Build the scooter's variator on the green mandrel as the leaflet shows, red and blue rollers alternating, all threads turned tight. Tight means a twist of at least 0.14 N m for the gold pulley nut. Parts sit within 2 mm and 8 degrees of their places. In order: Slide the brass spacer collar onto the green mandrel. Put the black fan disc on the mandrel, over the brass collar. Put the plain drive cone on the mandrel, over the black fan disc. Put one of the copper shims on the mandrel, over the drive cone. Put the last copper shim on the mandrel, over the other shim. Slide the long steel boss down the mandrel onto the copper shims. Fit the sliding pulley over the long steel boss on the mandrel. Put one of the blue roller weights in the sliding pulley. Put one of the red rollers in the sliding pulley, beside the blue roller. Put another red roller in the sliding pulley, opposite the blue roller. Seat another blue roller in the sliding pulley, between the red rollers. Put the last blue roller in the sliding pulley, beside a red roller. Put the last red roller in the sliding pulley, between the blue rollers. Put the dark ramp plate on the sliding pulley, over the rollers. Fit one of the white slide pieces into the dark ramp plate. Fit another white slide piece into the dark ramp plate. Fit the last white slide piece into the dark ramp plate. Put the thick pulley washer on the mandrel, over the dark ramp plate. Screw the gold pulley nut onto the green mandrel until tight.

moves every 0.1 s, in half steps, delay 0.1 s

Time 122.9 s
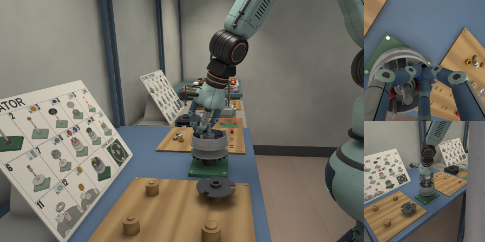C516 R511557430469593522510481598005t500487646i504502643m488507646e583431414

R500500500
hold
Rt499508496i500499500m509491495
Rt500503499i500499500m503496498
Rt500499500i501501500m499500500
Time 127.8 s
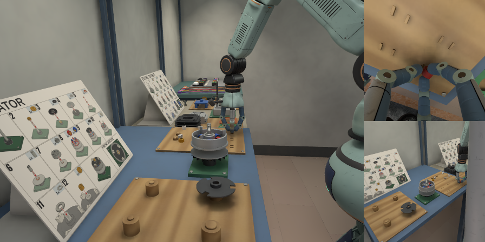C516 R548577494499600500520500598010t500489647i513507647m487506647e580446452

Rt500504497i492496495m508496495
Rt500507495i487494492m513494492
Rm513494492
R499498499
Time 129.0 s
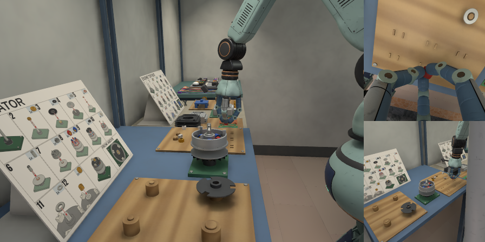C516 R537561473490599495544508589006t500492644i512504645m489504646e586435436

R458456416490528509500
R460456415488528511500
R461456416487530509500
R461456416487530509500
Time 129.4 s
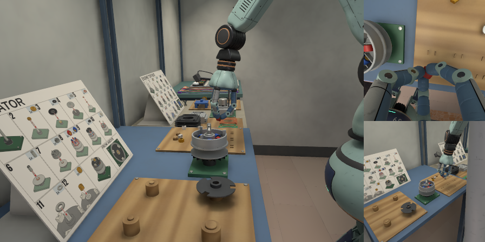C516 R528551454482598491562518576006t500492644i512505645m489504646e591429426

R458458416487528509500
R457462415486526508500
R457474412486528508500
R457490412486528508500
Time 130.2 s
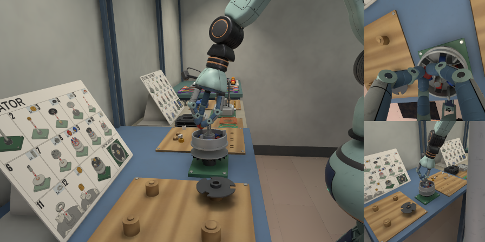C516 R511552422467593483583537543006t500492644i512505645m489505646e588429418

R501530501m514496493
R501508501
hold
hold
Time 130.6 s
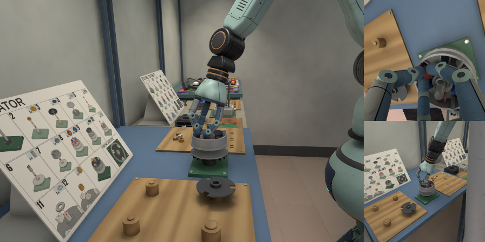C516 R511556422467593483583538541006t500492644i512505645m489505646e585430419

R499504499499498501500
R500508497497498500500i486497493
R500510497m514497493
R500508500
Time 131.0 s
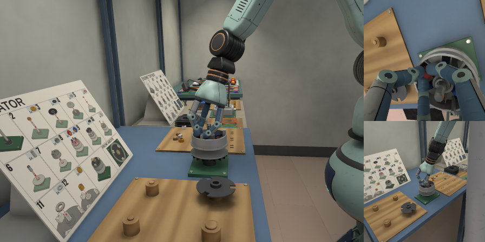C516 R511557421467592481583538542006t500492644i512505645m489505646e584431420

R500506500
hold
Rt500503498
hold
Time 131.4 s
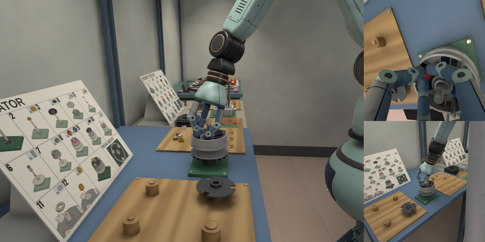C516 R511557421467592481583538542006t500492644i512505645m489504645e584431420

Ri486496492
R500502500
R500496500
R500490500
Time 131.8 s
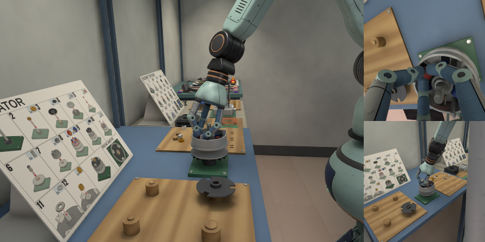C516 R511557422467592481583538542006t500492644i512505645m489504645e584431420

Rt500503499
hold
hold
hold
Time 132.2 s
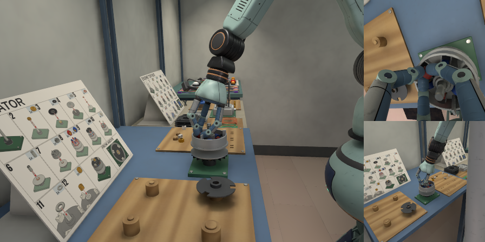C516 R511556421467592481583538542006t500492644i512505645m489505645e585431420

hold
R500506500
R500510500m515498493
R500508500
hold
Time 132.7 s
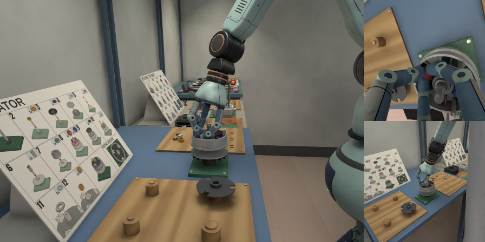C516 R511557421467592481583538542006t500492644i512505645m489505646e584431420

Ri485496492
Rm515497492
Rt500502499i489497494m511497494
Rt500501499i496499498m504499498
Rt500499500i501501500m499501500
Rt500497500i503501500m497502500
Rt500496500i503502500m497502500
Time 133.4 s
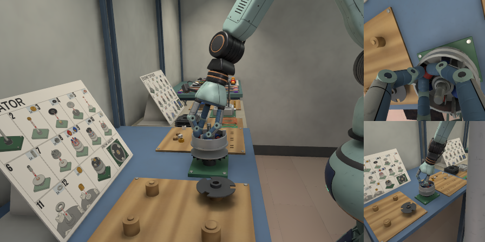C516 R511557421467592481583538542010t500491644i514506646m487506646e584431420

hold
Rt500496501i500501500
Rt500496501
R500498500
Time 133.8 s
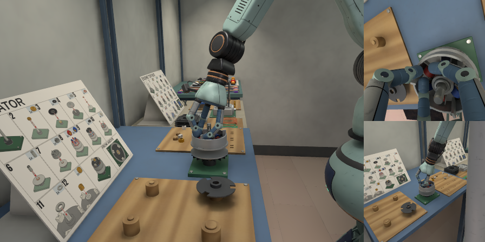C516 R511557422467592481583538542014t500488644i515507645m485507646e584431420

R497490500t500496501
R497480500
R500462500t500498501i501501500m500501500
R503448500501500499500t500492501i507505501m494505500
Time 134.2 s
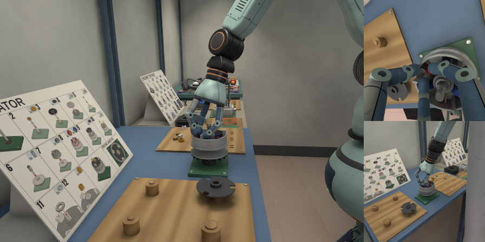C516 R511554422467592481583538542017t500484645i515507645m485508646e587430419

R506452500505500493500t500480501i517511501m483511500
R508466503508500488500t500470501i526516501m474515501
R507482505506500486500t500464501i531519501m468518501
R504490504506500489500t500468500i529517500m471517500
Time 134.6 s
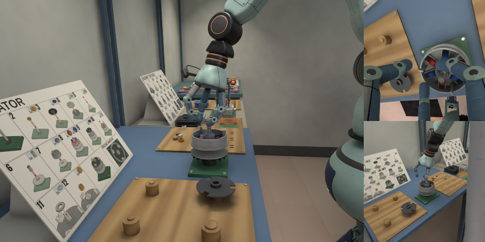C516 R513545422473595485585531543063t500459647i534519647m466519647e592427417

R506494503505500490500
R506496503505500490500
R506498503505498490500
R506498503505498490500
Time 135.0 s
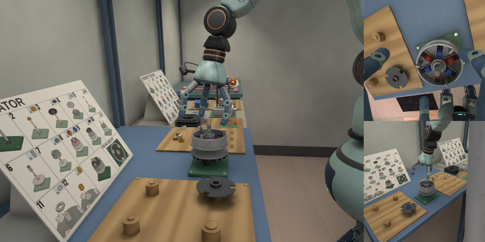C516 R514544423480597489587523544117t500434647i557533647m443533647e591427416

R506496503506500489500
R506496503506500489500
R508498503506500489500
R508500503507500490500
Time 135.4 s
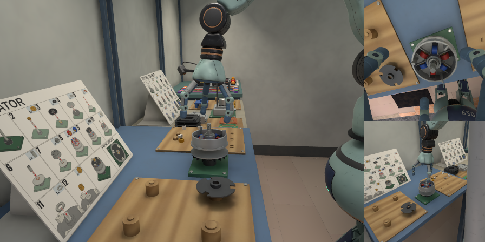C516 R516543424488599493588514545118t500433646i558533647m442533647e590428416

R506498503507500490500
R506498503506498489500
R507500505505498487500
R507500505505500490500
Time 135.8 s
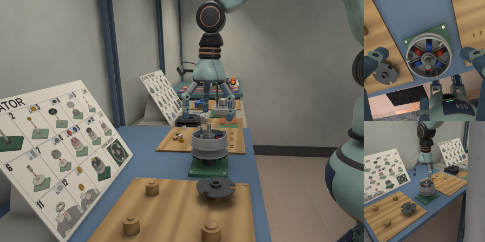C516 R518543425497600498588504547118t500433646i558533647m442534647e588429416

R504498502503500494500
hold
R500500500501500499500
hold
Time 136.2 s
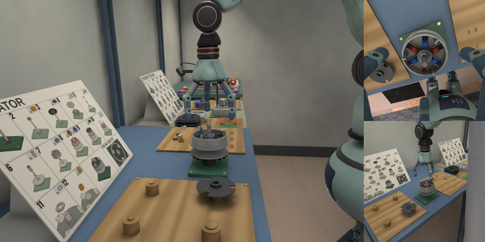C516 R518543425500600499588501547118t500433646i558533647m442534647e587429415

hold
R500518500
R500536500
R500548500
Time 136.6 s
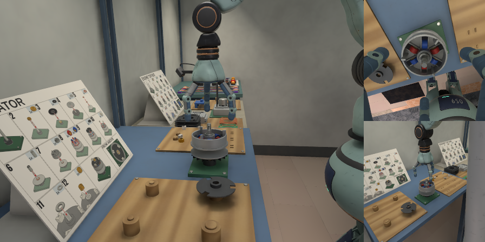C516 R518545425500600500588500547118t500433646i558533647m442534647e585430416

R500552500
R500550500
R500544500
R500532500
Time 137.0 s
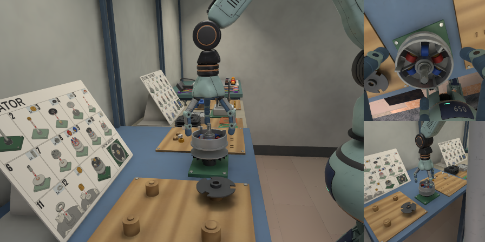C516 R518557425500600500589500547118t500433646i558533647m442534647e579433417

R501522499
R501510499
R500504500
hold
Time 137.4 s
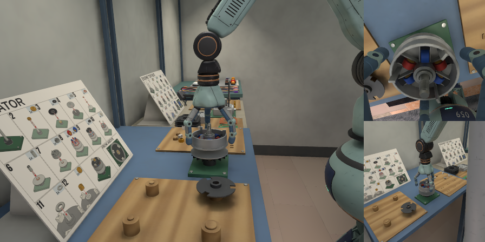C516 R518560425500600500589500547118t500433646i558533647m442534647e577435417

Rt500508500i491495500m509494500
hold
Rt500506500i496498500m504498500
Rt500501500i497498500m503499500
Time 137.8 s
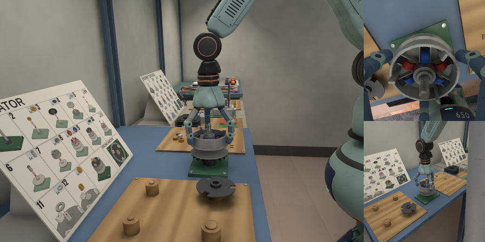C516 R518560425500600500589500547102t500441646i551530647m449529647e577435417

Rm502499500
Rt500501500
Rt500504500i501500500m500499500
Rt500503500i495498500m505497500
Rt500506500i491495500m510495500
Rt500508500i487492499m513493499
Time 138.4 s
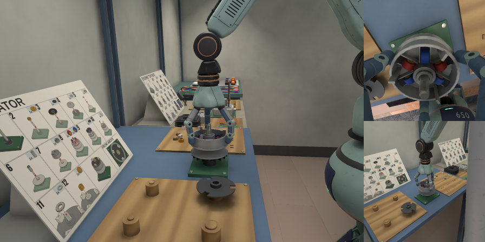C516 R518560425500600500589500547099t500442646i550529647m451528647e577435417

Ri488493500m512493500
hold
R500500500500504500500m511494500
R500500500500510500500t500506500i490495500m510495500
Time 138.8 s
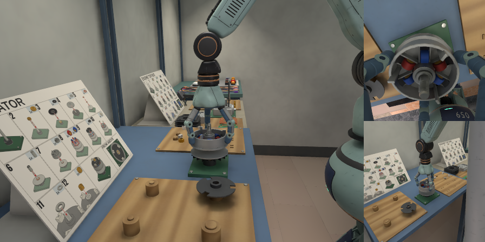C516 R518560425500600500589500546097t500443646i549528647m451528647e577435417

R500500500500514500500t500505500i491495500m509495500
R500500500500514500500i492496500m508496500
R500500500500512500500t500504500i493496500m507496500
Ri493497500m507497500
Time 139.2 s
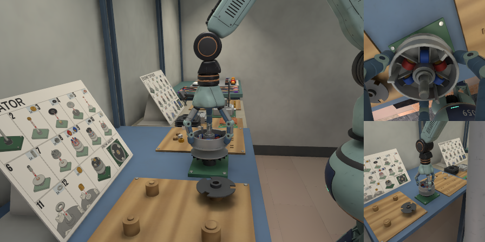C516 R518560425500600500593500537098t500442646i549528647m451528647e577434417

Ri494497500
Rm506497500
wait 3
R500500500500498500500
hold
hold
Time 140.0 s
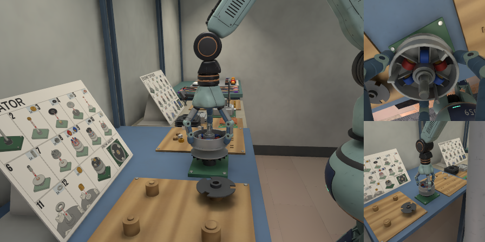C516 R518560425500600500593500537098t500442646i549528647m451528647e577434417

hold
R500500500500498500500
hold
R503500500
hold
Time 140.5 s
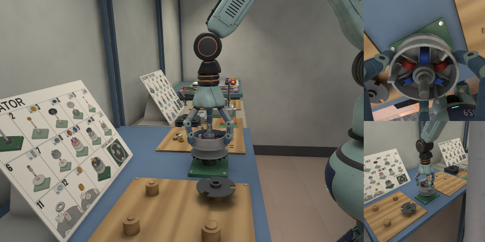C516 R518560425500600500593500538098t500442646i549528647m451528647e577434417

hold
hold
hold
hold
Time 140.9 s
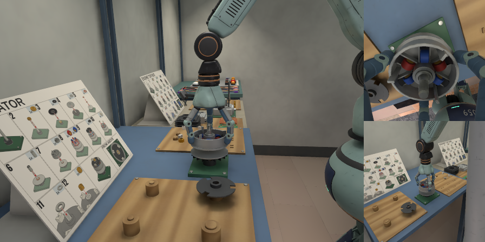C516 R519560425500600500593500538098t500442646i549528647m451527647e577434417

hold
hold
hold
hold
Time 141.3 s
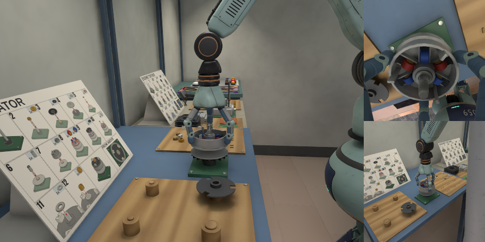C516 R519560425500600500593500538098t500442646i549528647m451527647e577434417

hold
hold
hold
hold
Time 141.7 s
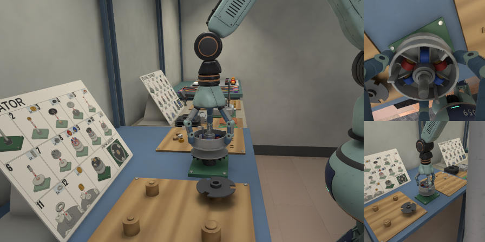C516 R519560425500600500593500538098t500442646i549528647m451527647e577434417

hold
hold
hold
hold
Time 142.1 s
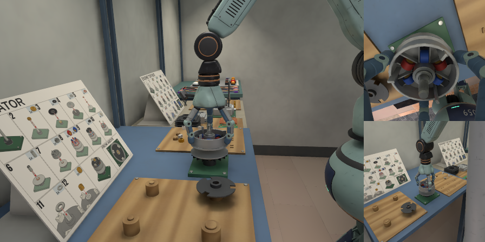C516 R519560425500600500593500538098t500442646i549528647m451527647e577434417

hold
hold
hold
hold
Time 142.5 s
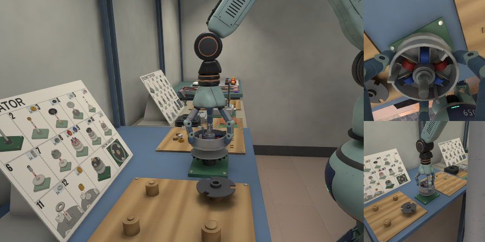C516 R519560425500600500593500538098t500442646i549528647m451527647e577434417

hold
hold
hold
hold
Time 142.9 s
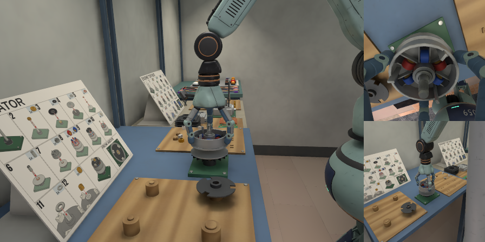C516 R519560425500600500593500538098t500442646i549528647m451527647e577434417

hold
hold
hold
hold
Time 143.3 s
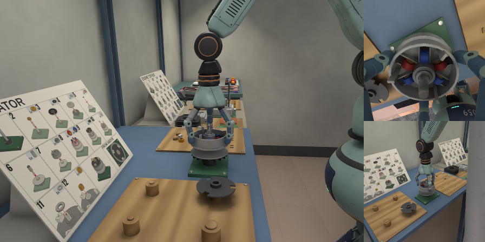C516 R519560425500600500593500538098t500442646i549528647m451527647e577434417

hold
hold
hold
hold
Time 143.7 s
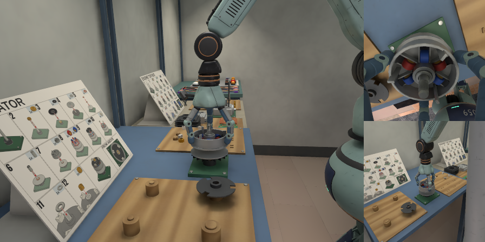C516 R519560425500600500593500538098t500442646i549528647m451527647e577434417

hold
hold
hold
hold
